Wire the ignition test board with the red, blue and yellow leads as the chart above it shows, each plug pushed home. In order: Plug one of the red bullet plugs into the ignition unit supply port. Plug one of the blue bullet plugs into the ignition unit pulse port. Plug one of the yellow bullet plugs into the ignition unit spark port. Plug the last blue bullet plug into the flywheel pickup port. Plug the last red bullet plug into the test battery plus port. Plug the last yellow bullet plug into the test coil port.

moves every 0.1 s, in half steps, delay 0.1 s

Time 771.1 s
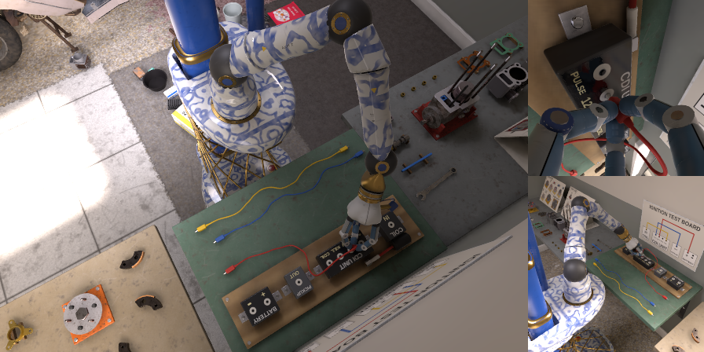C567 R556730299484575435486434427005t500494645i512506646m489506646e541632398

hold
hold
hold
hold
R498506498t500507496i472490481m528490481
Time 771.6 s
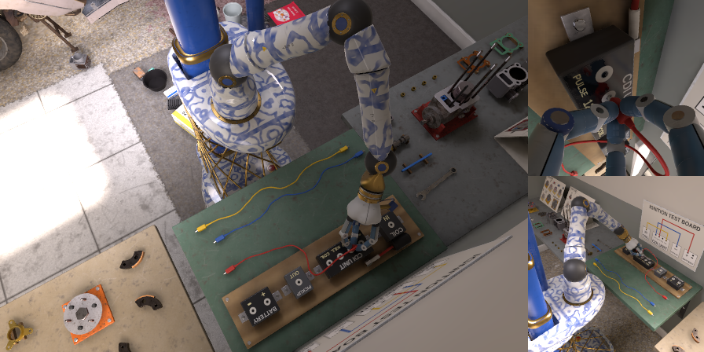C567 R556730299484575435486434427005t500494645i512506646m489506646e541632398

R498508498t500517489i463484468m537484468
R499512496t500518488i461483465m538483465
R499514496t500516489i461483465m539483464
R499514496
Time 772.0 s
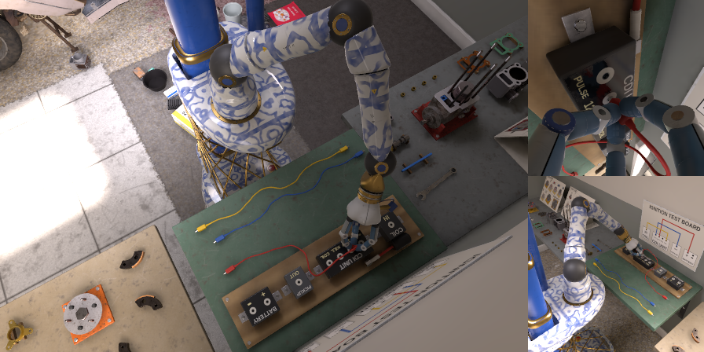C567 R556731299484575435486433427003t500497643i511506645m490506645e542632398

R499518494t500515490i461484465m537484467
R499520494t500514491i461484466
R499518494t500520484i465481470m534480470
R499514496
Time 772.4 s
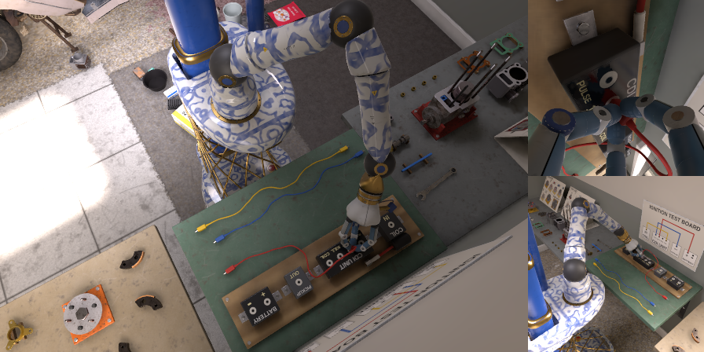C567 R556733299484575435486433427003t500497642i511506645m489506645e542634397

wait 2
Rt500517487m535483470
Rt500513491i472486479m528486479
R499504496t500505497i489495494m511495494
R499496496t500499500i500500501m500500501
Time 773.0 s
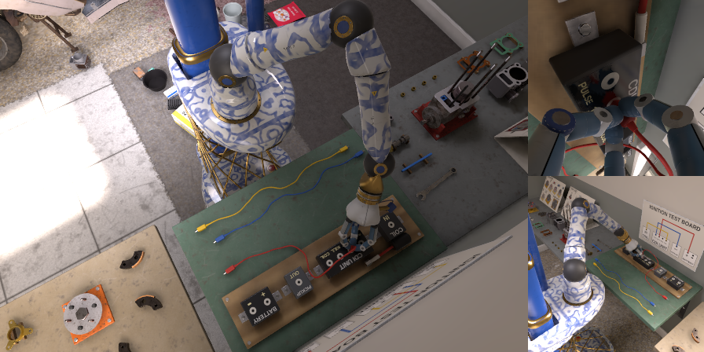C567 R556733299484575435486434427001t500499641i511505645m489504645e543634397

R498496498t500499500i501501500m499501500
R500496500t500498500i501501500m499501500
R501492504t500498500i501501499m499501499
R502488509t500492501i504503500m496504500
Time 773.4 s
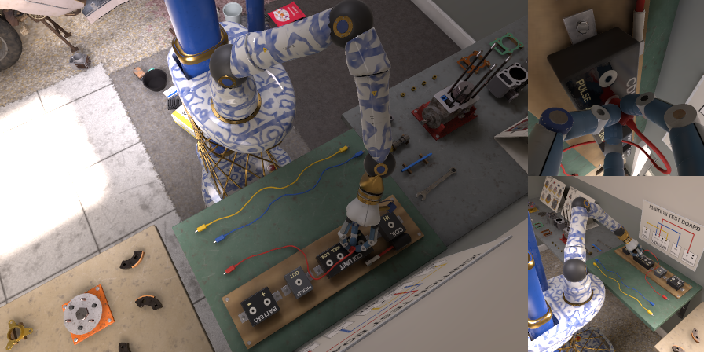C567 R556732299484575436486434426006t500496641i514505646m486505646e542633397

R505476522t500486503i507506500m493506500
R509462535t500486504i506505501m494506501
R513442554503502497500t500490503i503503501m497503501
R515432571508504492500t500494502
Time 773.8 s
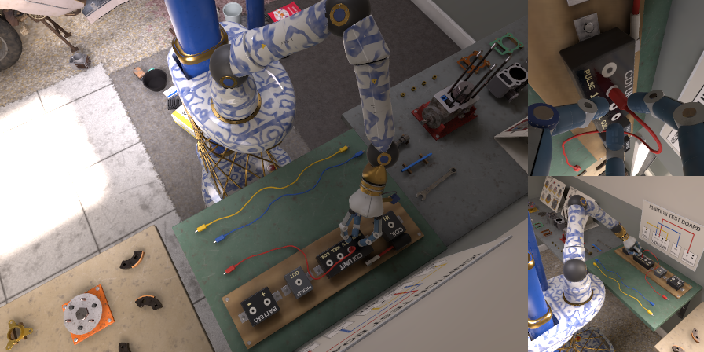C567 R557726305485575436486434426025t500482645i520510646m480510646e540629401

R512444583521510478500
R508466586532516466500
R504484581538520457500
R503492577541520456500
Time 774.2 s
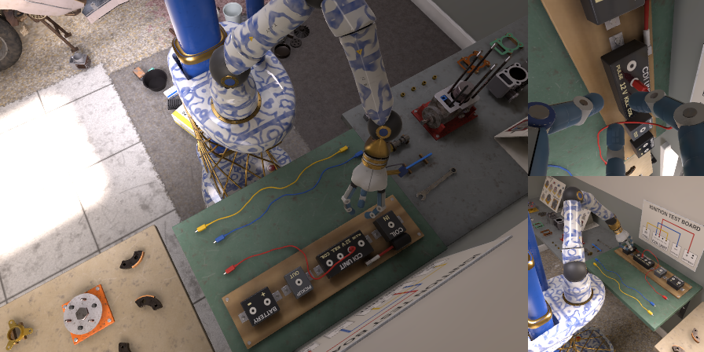C567 R560717322495586449469451419029t500478646i520511646m480511647e526614406

R502496572543520456500
R501500570544520459500
R499504569546520459500
R496508571549520462500
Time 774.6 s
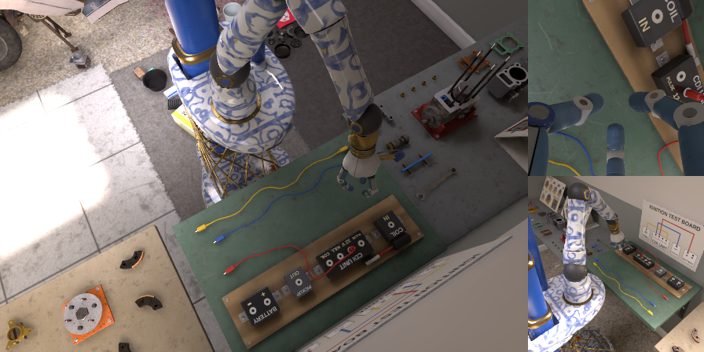C567 R561717338517595476447488416029t500478646i520511646m480511647e509604398

R495514570551518466500
R495520569552518469500
R493526568554518471500
R492530564553518473500
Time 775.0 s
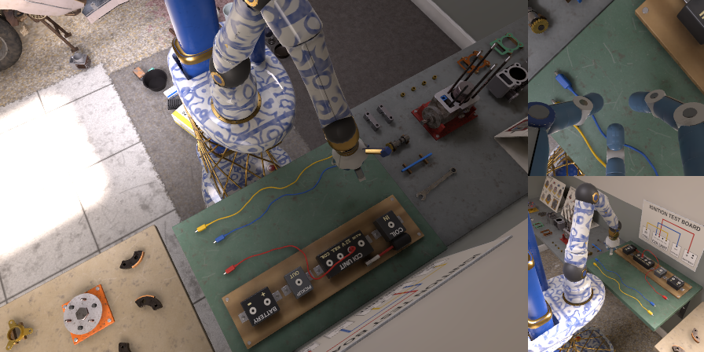C567 R560721354538592505438530427029t500478646i520511646m480511647e498602390

R497534559551516474500
R503538552546514477500
R509544541539512482500
R515550532532508487500
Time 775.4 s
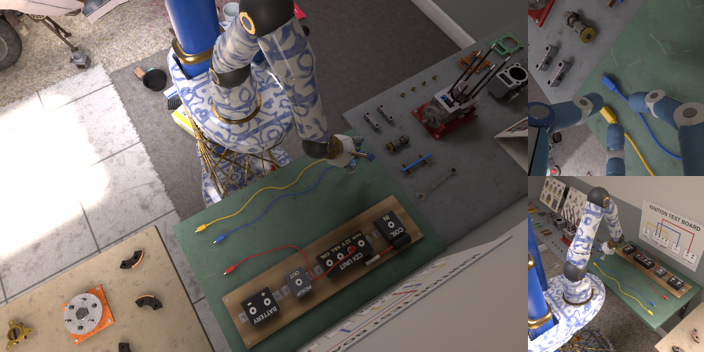C567 R561728366554579529439561449029t500478646i520511646m480511647e498606378

R518550522523506491500e535546442
R517542514515504495500e532540458
R510524508
hold
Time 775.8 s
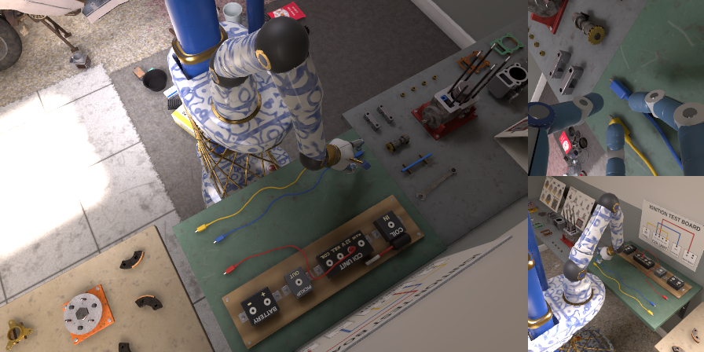C567 R564737371559571538440570461029t500478646i520511646m480511647e505615367

hold
hold
R515510507
R527520516500502500500
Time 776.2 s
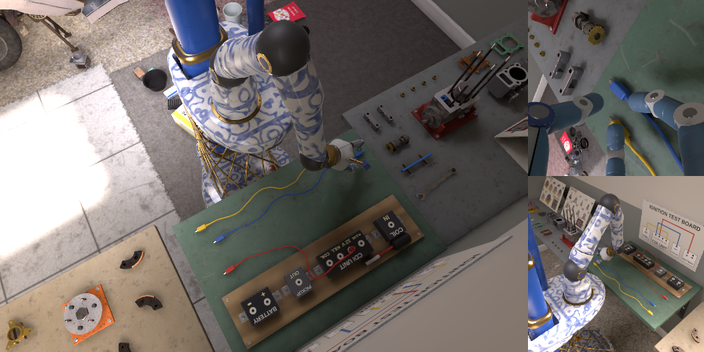C567 R565737371559571538441571461029t500478646i520511646m480511647e506616366

R529528517
R524528513
R515524507
R505520505
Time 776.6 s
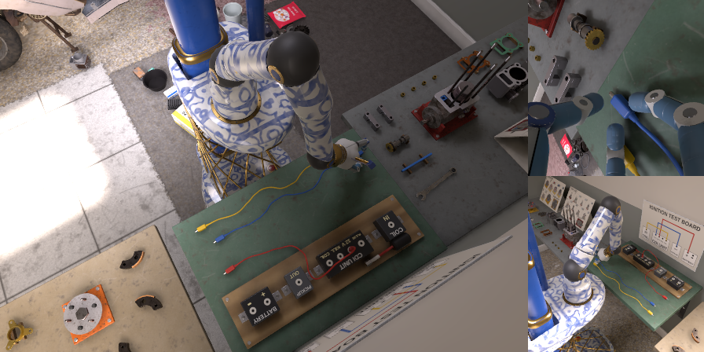C567 R570743375560571538440571462028t500478646i520511646m480510646e510620363

R502512502m500504500
Rm498506501
Rm496508503
Rm495509503
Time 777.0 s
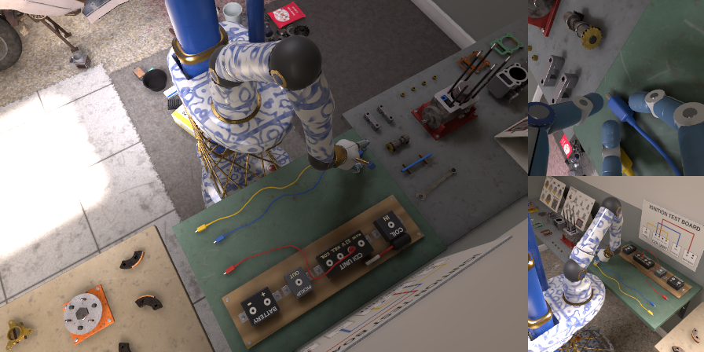C567 R571744375559571538440570462025t500478646i520511646m483504644e512622362

Rt500502500i498499500m499508503
R502506502t500504500i496498500m502505502
R502508502i496498500
Rt500504500i496498500m502503502
R498502500t500504500i496499500m503500501
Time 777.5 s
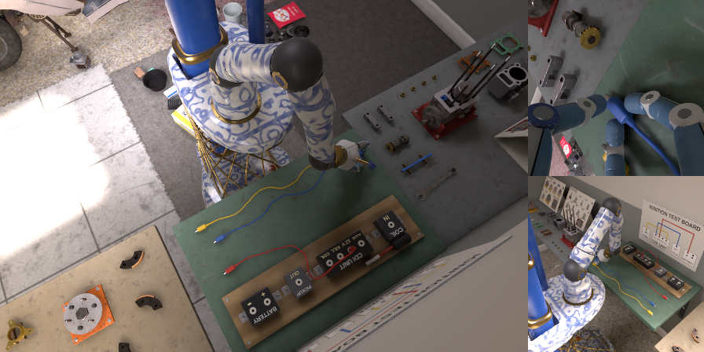C567 R571745375559571538440570462019t500482646i516508646m486508646e512623362

R498502500t500504501i496499501m503499501
R500502500t500504500i496499500m504498500
Rt500505500i500502500m500501500
Rt500505500
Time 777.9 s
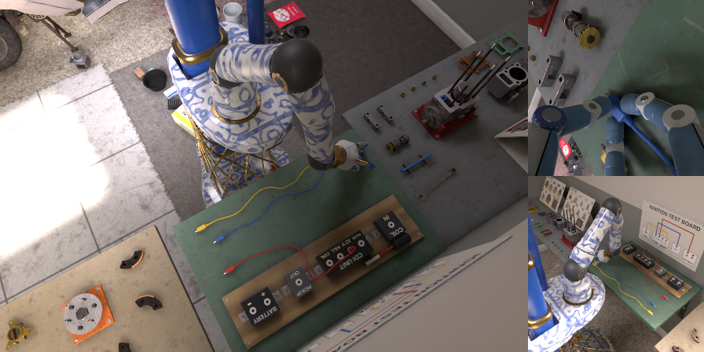C567 R571745375560571538440571462012t500487647i514506647m488506647e512623362

Rt500505500
R500500500t500505500
R500496500t500503498i495499498m506498498
R500490500t500504497i492497497m509496496
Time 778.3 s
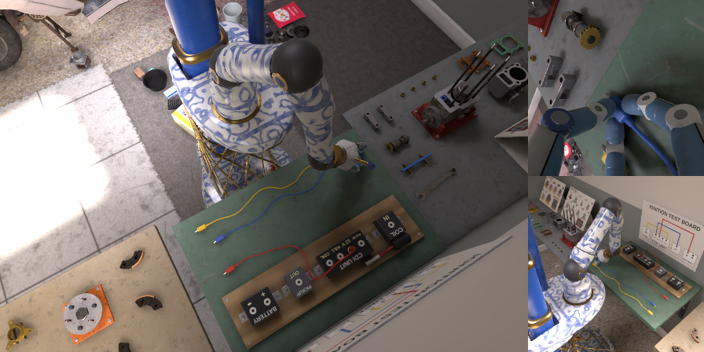C567 R571745375560571538440571462010t500491647i514507646m487507647e512623362

R500484500i491496496
R500478500t500504498i490495495m510495495
R500474500t500504498i489495495m511496495
R500472500i488495494m512496494
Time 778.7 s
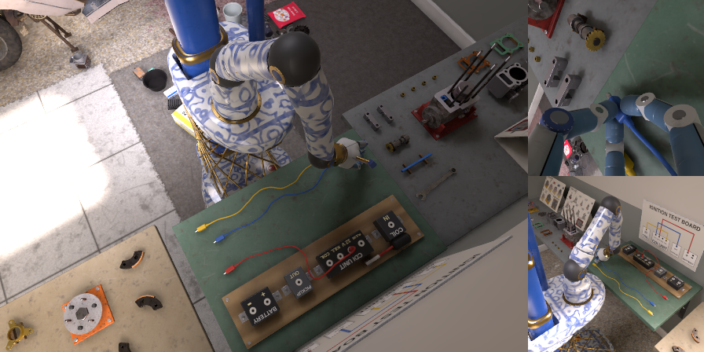C567 R571742375560571538440571462006t500493645i513506646m489505646e511621363

R500482500t500505498i487495494m513495494
Rt500506497i486495493m514495493
Rt500507496i485495492m515494492
hold
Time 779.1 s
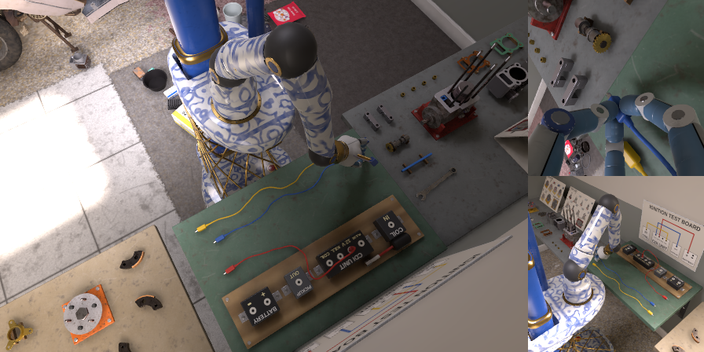C567 R571739375560571538440571462005t500494645i513505646m489505646e509618366

R500496500t500506497i484495492m515495492
R498480498
R497462493495498503500m516495491
R494454480485490511500t500505497
